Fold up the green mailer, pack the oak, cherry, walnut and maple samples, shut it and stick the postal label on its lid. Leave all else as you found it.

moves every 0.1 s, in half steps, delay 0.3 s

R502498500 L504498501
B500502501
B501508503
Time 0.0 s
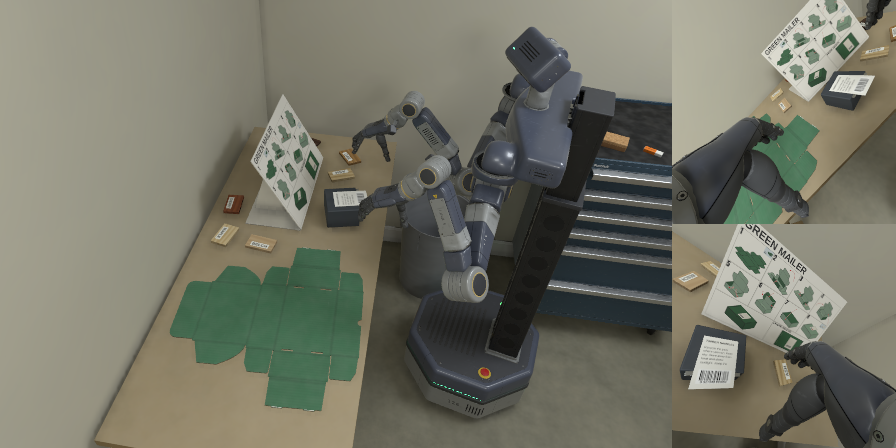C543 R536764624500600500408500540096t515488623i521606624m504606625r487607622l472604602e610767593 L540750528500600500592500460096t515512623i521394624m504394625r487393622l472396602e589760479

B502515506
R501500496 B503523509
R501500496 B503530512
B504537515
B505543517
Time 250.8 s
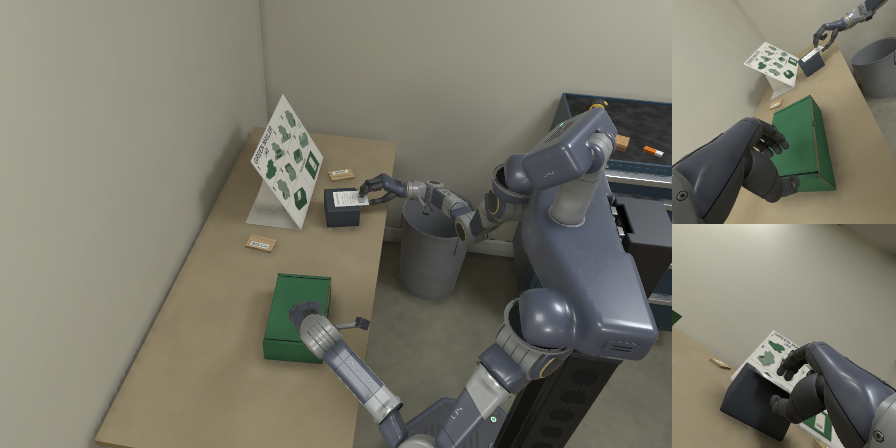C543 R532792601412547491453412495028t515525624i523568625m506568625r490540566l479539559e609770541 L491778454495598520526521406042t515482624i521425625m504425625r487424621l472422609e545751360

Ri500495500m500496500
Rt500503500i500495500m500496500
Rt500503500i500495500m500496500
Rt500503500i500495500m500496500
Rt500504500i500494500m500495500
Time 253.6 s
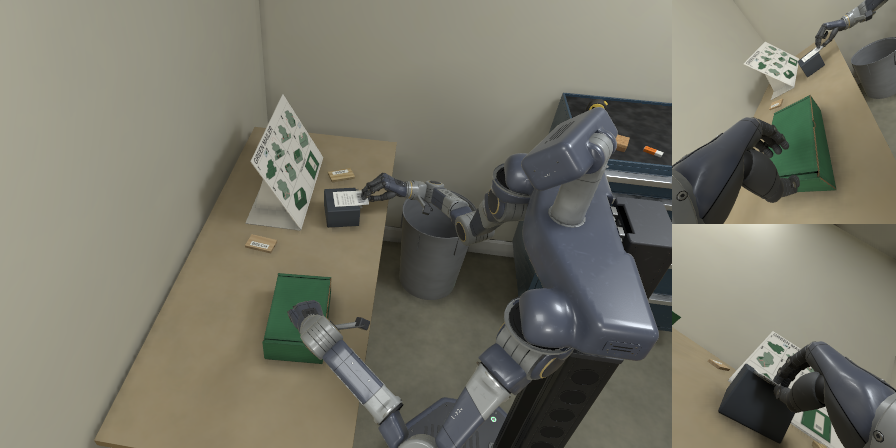C543 R533792601412546491454411495000t516540624i523552625m508553626r490541557l479541551e609770541 L491778454495598520526521406042t515482624i521425625m504425625r487424621l472422609e545751360

R520468499
R527452501
R527438501
R524426500
R523414502
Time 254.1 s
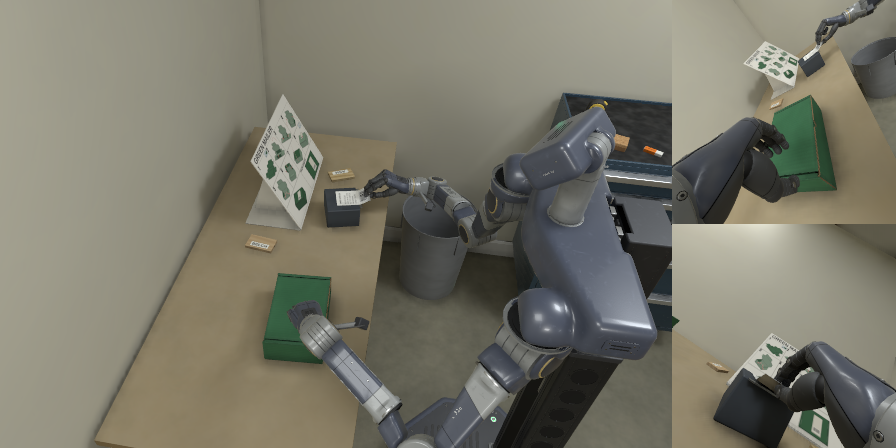C543 R535787601412547491453412495000t515541624i523552625m507551625r490542556l478542551e611771540 L491778455495598520526521406042t515482624i521425625m504425625r487424621l472422609e545751360

R523412502
R521414500
R516436500e512494508
R507470499
R503492497
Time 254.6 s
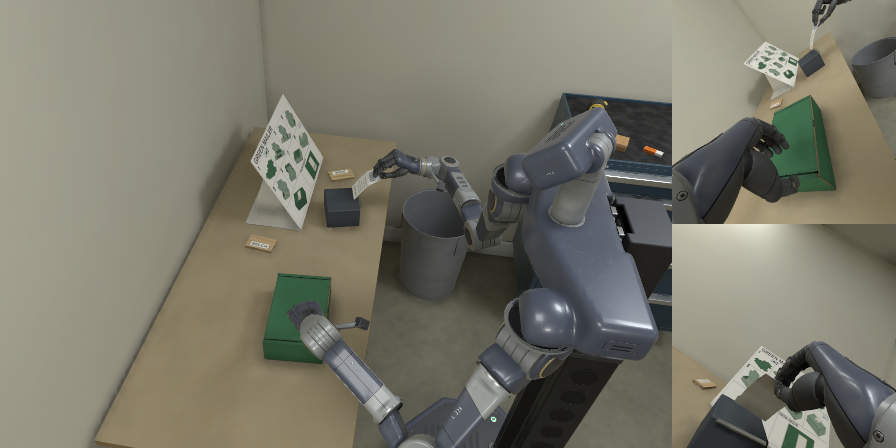C543 R541766602412547491453412495000t515541624i523552625m507551625r490542556l478542551e615772538 L491778454495598520526521406042t515482624i521425625m504425625r487424621l472422609e545751360

R500498497
hold
R493490480499504493500
R474478446497510479500
R460466421495514467500
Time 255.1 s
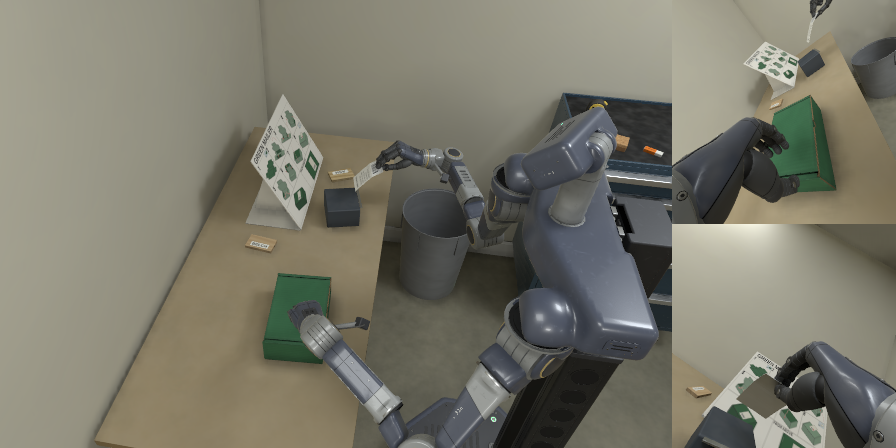C543 R542760602412547491453412495000t515541624i523552625m507551625r490542556l478542551e616771539 L491778455495598520526521406042t515482624i521425625m504425625r487424621l472422609e545751360

R453458403496516461500
R448454394496520456500
R444452393496520456500
R445452394495520457500
R445454394493520456500e468466570
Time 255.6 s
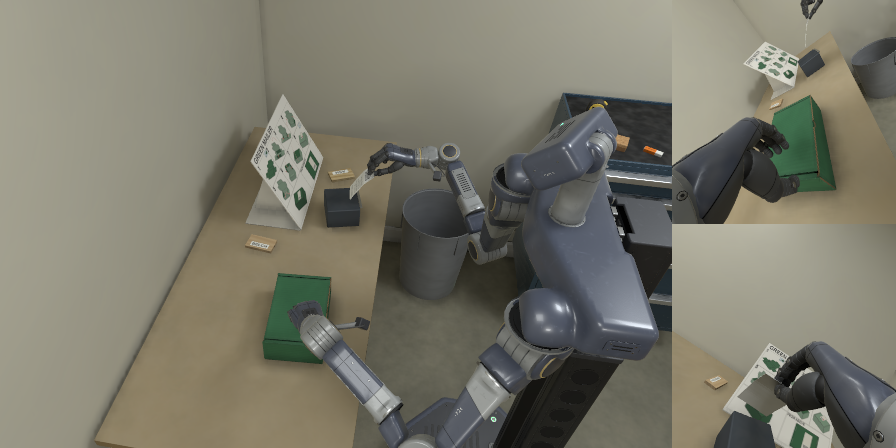C543 R533753584427569498431427505000t515541624i523552625m507551625r490542556l478542551e617776529 L491778454495598520526521406042t515482624i521425625m504425625r487424621l472422609e545751360

R445458394495522454500e443442597
R446468396495522454500
R446476396496522459500
R449490393501522480500
R456508388507518505500e435492483
